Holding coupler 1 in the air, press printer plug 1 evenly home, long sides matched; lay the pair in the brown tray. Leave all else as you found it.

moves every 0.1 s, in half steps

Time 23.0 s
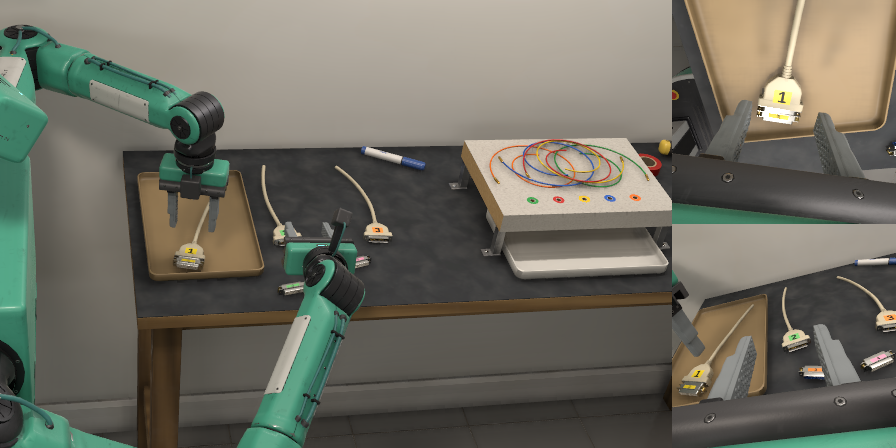C536 R519779627480521596598506519052e500798491 L471793642502600499600498494056e389746687

L498482498
hold
hold
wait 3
L500500498
hold
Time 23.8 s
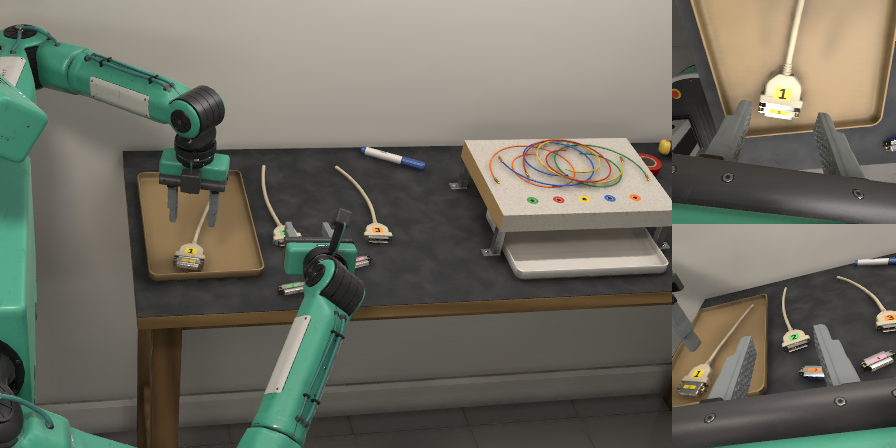C536 R519779627480521596598506519052e500798491 L471792642501600499600499494056e389746687

hold
hold
hold
hold
hold
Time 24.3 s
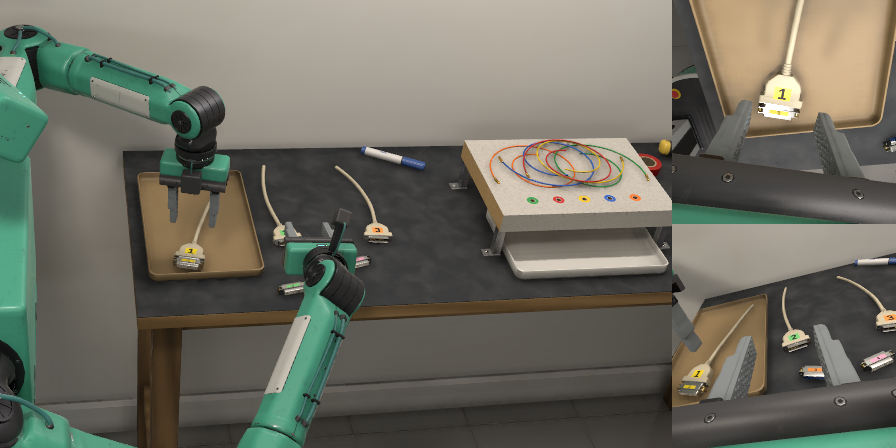C536 R519779627480521596598506519052e500798491 L471792642501600499600499494056e389746687

hold
hold
hold
hold
hold
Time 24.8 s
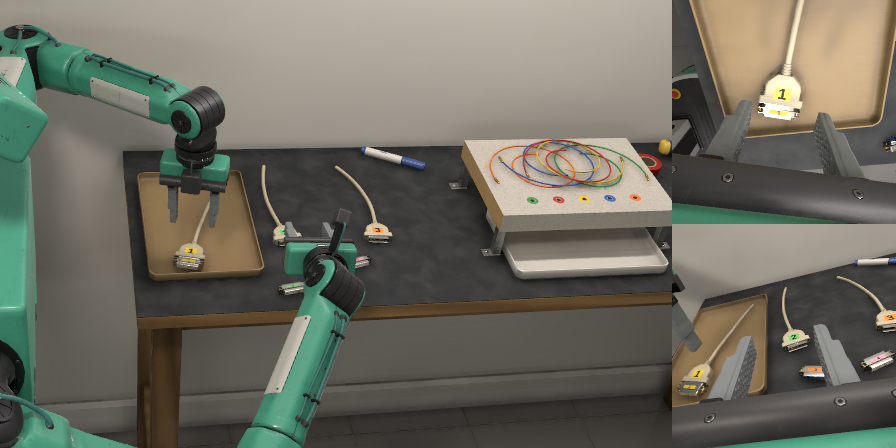C536 R519779627480521596598506519052e500798491 L471792642501600499600499494056e389746687

done
